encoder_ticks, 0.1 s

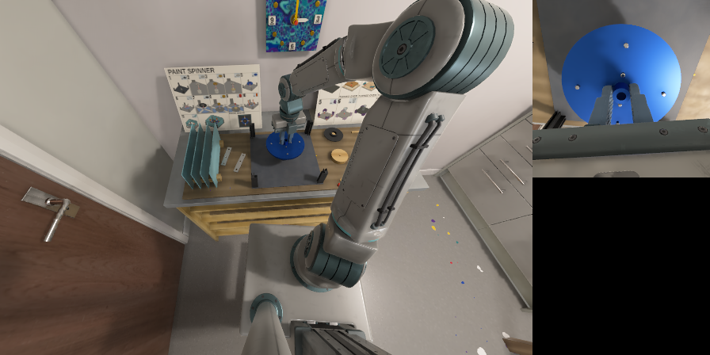R joints 18 23 37 114 -18 49 11, 488 100 128, 0 0 -100, 32 -95 0, 21. Torso joints 515. Base. Camera -9 153 661, 51 3 -86, 5 -100 0
2249,2306,2470,3348,1847,2603,2169,21,515,0,0,2048

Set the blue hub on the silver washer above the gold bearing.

2230,2325,2452,3363,1824,2573,2197,14,515,0,0,2048
